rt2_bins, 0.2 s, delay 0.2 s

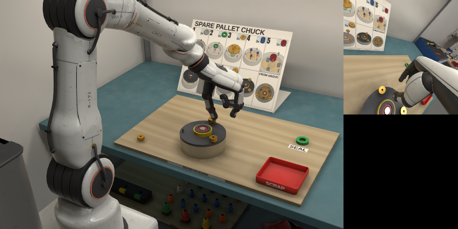R 601 -84 124, 0 0 -100, 64 -76 0, 21, tips 21 37 177, 22 97 178, 9 62 105, -14 57 94, -31 55 85. Base. Camera -450 -595 776, 72 49 -49, 53 -85 -6

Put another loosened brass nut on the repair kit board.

0 128 130 128 128 128 107 216 128 128 128 128 128 128 128 128 128 128 128 128 128 128 128 128 128 128
